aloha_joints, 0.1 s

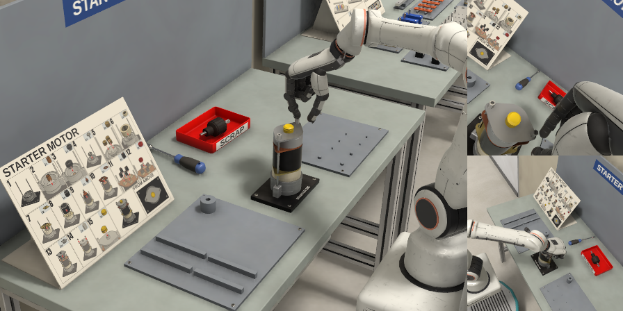R joints 31 -16 119 10 55 -57, 493 -155 208, 0 1 -100, 100 0 0, 7, tips 22 47 176, 22 87 178, 9 62 106, -14 57 94, -30 55 85. Torso joints 437. Base. Camera -233 1410 1109, 44 -73 -51, -86 -52 0
[0.536, -0.283, 2.069, 0.179, 0.968, -0.999, 0.05, 0.022, 0.047, 0.176, 0.022, 0.087, 0.178, 0.009, 0.062, 0.106, -0.014, 0.057, 0.094, -0.030, 0.055, 0.085, 0.437, 0.000, 0.000, 0.000]

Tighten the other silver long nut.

[0.511, -0.248, 2.037, 0.163, 0.952, -0.963, 0.05, 0.022, 0.047, 0.176, 0.022, 0.086, 0.177, 0.009, 0.062, 0.106, -0.014, 0.057, 0.094, -0.030, 0.055, 0.085, 0.437, 0.000, 0.000, 0.000]
